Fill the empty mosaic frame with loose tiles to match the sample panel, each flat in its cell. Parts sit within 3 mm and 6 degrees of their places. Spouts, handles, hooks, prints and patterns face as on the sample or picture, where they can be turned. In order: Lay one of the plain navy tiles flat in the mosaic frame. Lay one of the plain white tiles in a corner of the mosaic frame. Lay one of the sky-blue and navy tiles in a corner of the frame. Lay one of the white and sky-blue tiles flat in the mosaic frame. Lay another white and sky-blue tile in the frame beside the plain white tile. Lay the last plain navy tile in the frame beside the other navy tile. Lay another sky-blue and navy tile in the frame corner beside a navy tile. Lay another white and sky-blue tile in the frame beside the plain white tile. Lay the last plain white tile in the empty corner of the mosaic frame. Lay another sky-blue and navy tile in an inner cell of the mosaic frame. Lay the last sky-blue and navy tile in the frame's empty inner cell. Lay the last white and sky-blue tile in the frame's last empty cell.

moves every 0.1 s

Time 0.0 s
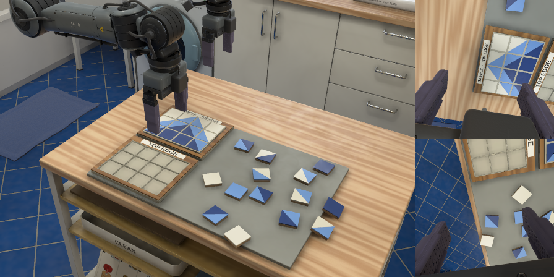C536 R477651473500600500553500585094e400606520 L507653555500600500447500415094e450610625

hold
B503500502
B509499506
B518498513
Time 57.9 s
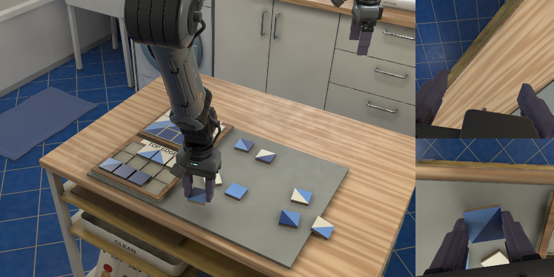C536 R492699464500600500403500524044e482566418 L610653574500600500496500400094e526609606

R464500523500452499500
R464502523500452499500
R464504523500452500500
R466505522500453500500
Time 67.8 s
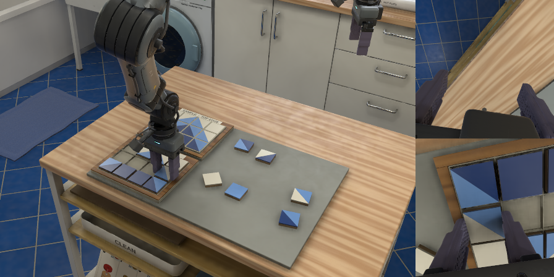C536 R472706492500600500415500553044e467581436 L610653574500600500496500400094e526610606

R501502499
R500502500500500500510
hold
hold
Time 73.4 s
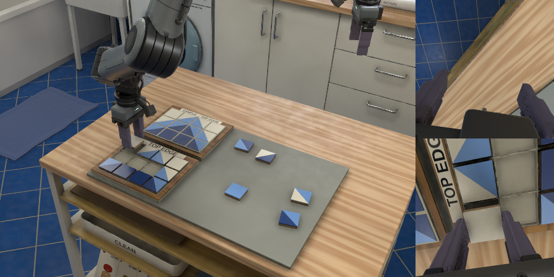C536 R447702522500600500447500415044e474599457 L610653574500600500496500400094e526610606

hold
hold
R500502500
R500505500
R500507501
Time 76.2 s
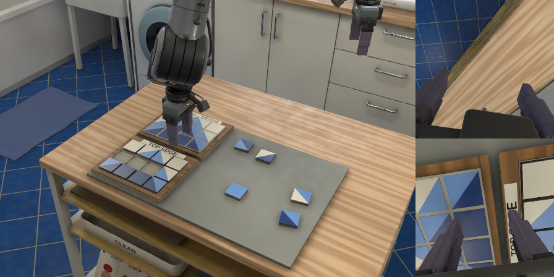C536 R480701524500600500450500413060e487599449 L610653574500600500496500400094e526610606

R561501503500498500500
R560503504500498500500
R559504504500498500500
R555505504500498500500
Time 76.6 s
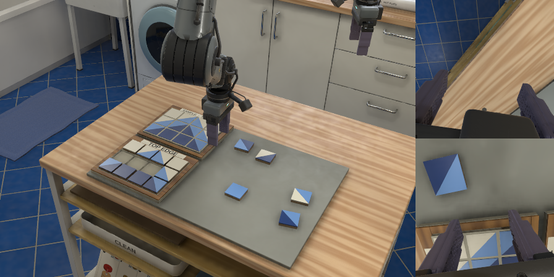C536 R510702526500600500453500412060e491601450 L610653574500600500496500400094e526610606

R548504503
R532503502501499500500
R517501501
R506501500
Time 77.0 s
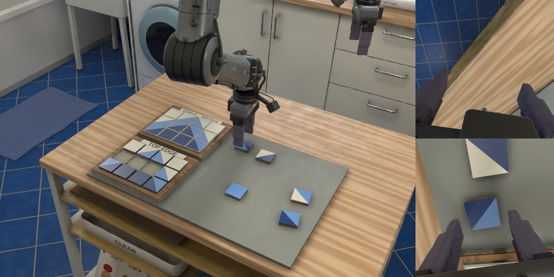C536 R525703527500600501454501411060e492603455 L610653574500600500496500400094e526610606

hold
hold
hold
hold
R500504500
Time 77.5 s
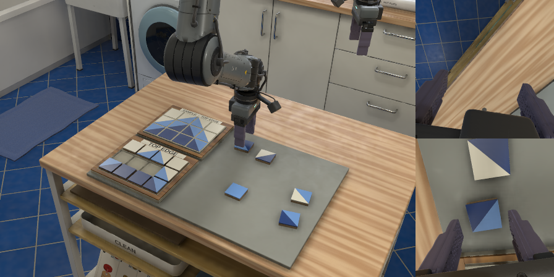C536 R526703527500600501454501411060e493603455 L610653574500600500496500400094e526610606

R501508500
R501510500
R500511500
R499509501
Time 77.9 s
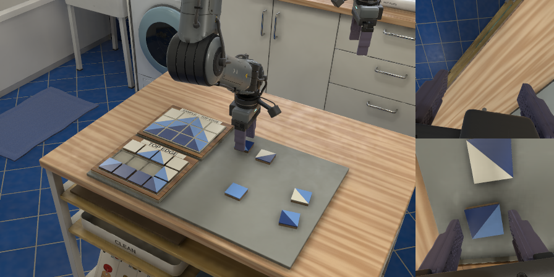C536 R526707527500600501454501411060e494604457 L610653574500600500496500400094e526610606

R499506501500500500480
R500504500
hold
hold
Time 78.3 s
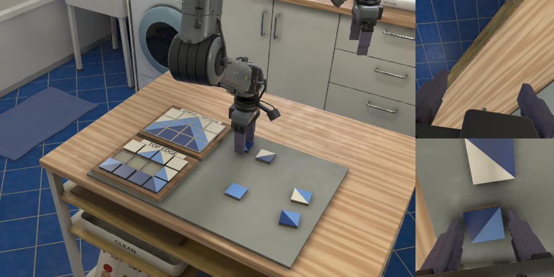C536 R526709527500600501454501411050e494605458 L610653574500600500496500400094e526610606

R500500500
hold
hold
R500500500500500500495
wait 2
R500498500
R499494500
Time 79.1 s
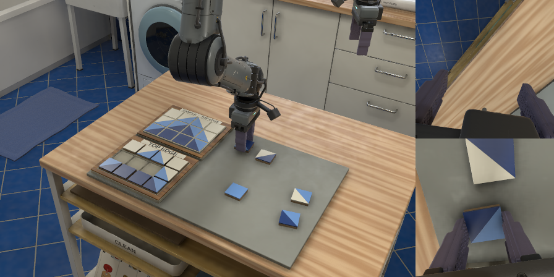C536 R526709527500600501454501411044e494605457 L610653574500600500496500400094e526610606

R497486499500502500500
R491480497500506500500e486494491
R476480493500515500500
R461484488500524500500
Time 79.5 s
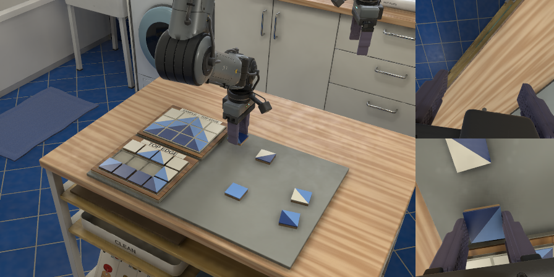C536 R521702526500600501444501417044e489602453 L610653574500600500496500400094e526610606

R450491485500531500500
R444497484500535500500
R442500484499536500500
R442500483499536500500
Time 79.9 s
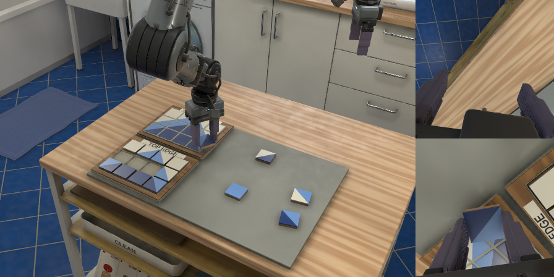C536 R494699518500600500408501461044e476595447 L610653574500600500496500400094e526610606

R443501483500536500500e461481499
R442502482500537500500
R442503483500537500500
R444504484500536500500
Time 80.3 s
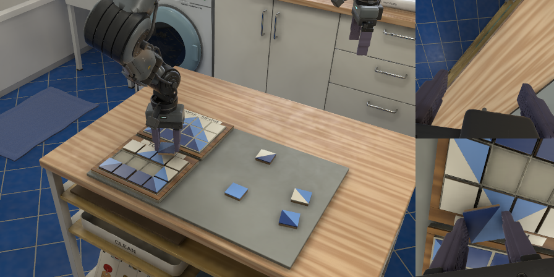C536 R472700511500600500400500510044e460586447 L610653574500600500496500400094e526610606

R448505485500533500500
R453505487500529500500
R468504491500520500500
R484502495500511500500
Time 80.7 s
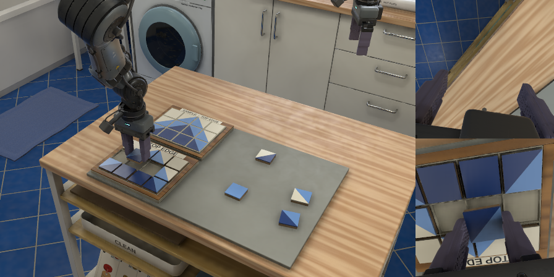C536 R451702505501600500414501551044e450579450 L610653574500600500496500400094e526610606

R495501498
R498500500500501501500
hold
hold
